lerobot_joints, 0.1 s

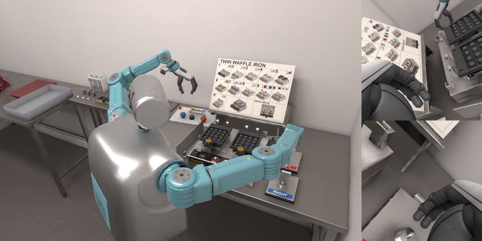R joints 96 18 -101 42 100 -43 -4, 718 -170 60, 0 0 -100, 90 43 0, 36, tips 15 21 124, 24 72 125, 6 72 126. L joints 130 71 -97 98 111 -75 -11, 489 337 292, 0 0 -100, -76 65 0, 36, tips 15 -21 124, 23 -72 125, 6 -72 125. Torso joints 283. Base. Camera -189 -718 909, 43 73 -54, 83 -55 -9
{"right_j1.pos": 95.6, "right_j2.pos": 18.5, "right_j3.pos": -101.5, "right_j4.pos": 41.7, "right_j5.pos": 100.2, "right_j6.pos": -43.0, "right_j7.pos": -4.3, "right_grip.pos": 37, "right_thumb_x.pos": 14.6, "right_thumb_y.pos": 21.4, "right_thumb_z.pos": 124.4, "right_index_x.pos": 23.7, "right_index_y.pos": 72.3, "right_index_z.pos": 125.3, "right_middle_x.pos": 6.4, "right_middle_y.pos": 71.9, "right_middle_z.pos": 125.6, "left_j1.pos": 129.7, "left_j2.pos": 71.1, "left_j3.pos": -97.1, "left_j4.pos": 98.1, "left_j5.pos": 111.0, "left_j6.pos": -74.6, "left_j7.pos": -11.4, "left_grip.pos": 37, "left_thumb_x.pos": 15.4, "left_thumb_y.pos": -21.4, "left_thumb_z.pos": 124.2, "left_index_x.pos": 23.3, "left_index_y.pos": -72.0, "left_index_z.pos": 125.3, "left_middle_x.pos": 6.4, "left_middle_y.pos": -71.9, "left_middle_z.pos": 125.0, "t1.pos": 282.6, "forward.pos": 0.0, "left.pos": 0.0, "turn_left.pos": 0.0}

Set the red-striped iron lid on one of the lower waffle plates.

{"right_j1.pos": 93.5, "right_j2.pos": 17.6, "right_j3.pos": -100.8, "right_j4.pos": 39.8, "right_j5.pos": 99.9, "right_j6.pos": -41.7, "right_j7.pos": -5.6, "right_grip.pos": 38, "right_thumb_x.pos": 14.7, "right_thumb_y.pos": 21.1, "right_thumb_z.pos": 124.5, "right_index_x.pos": 23.4, "right_index_y.pos": 72.3, "right_index_z.pos": 125.7, "right_middle_x.pos": 6.3, "right_middle_y.pos": 72.1, "right_middle_z.pos": 125.7, "left_j1.pos": 129.7, "left_j2.pos": 71.2, "left_j3.pos": -97.1, "left_j4.pos": 98.3, "left_j5.pos": 110.8, "left_j6.pos": -74.5, "left_j7.pos": -10.9, "left_grip.pos": 37, "left_thumb_x.pos": 15.8, "left_thumb_y.pos": -21.4, "left_thumb_z.pos": 124.4, "left_index_x.pos": 23.2, "left_index_y.pos": -72.7, "left_index_z.pos": 125.2, "left_middle_x.pos": 6.5, "left_middle_y.pos": -72.0, "left_middle_z.pos": 124.9, "t1.pos": 282.6, "forward.pos": 0.1, "left.pos": -0.1, "turn_left.pos": 0.0}
